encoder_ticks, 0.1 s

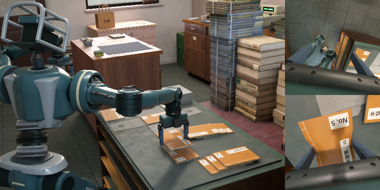R joints 76 131 -89 122 -87 77 -51, 156 -542 58, 1 1 -100, 67 -74 0, 103. L joints 108 44 -83 115 111 -102 -63, 369 154 226, 0 0 -100, 67 -74 0, 110. Torso joints 252. Base. Camera -1055 -912 726, 87 36 -34, 37 -93 -5
2907,3533,1038,3433,1063,2919,1463,103,3280,2547,1109,3360,3311,885,1328,110,252,0,0,2048

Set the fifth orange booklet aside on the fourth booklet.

2917,3547,1003,3381,1056,2909,1392,102,3278,2548,1108,3362,3310,886,1327,110,253,0,0,2048
